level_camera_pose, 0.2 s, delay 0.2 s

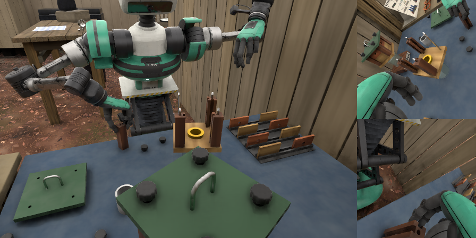R -203 421 646, 9 99 -10, 71 1 71, 24, tips 15 27 124, 23 65 126, 6 66 125, -10 40 63, -21 40 57. L 233 217 756, 10 99 -10, 64 1 77, 44, tips 15 -17 124, 24 -76 125, 6 -76 125, -10 -40 66, -21 -39 59. Base. Camera 513, 0 51 86, 100 0 0
R449605412509599490571501571024t500500500i500500500m500500500r500500500l500500500 L558554439510599490564501577044t500500500i500500500m500500500r500500500l500500500 B500500500

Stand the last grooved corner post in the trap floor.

R453589411507599488581501559009t501512497i500493498m500494498r500500495l500501497 Lt501501500r500500501
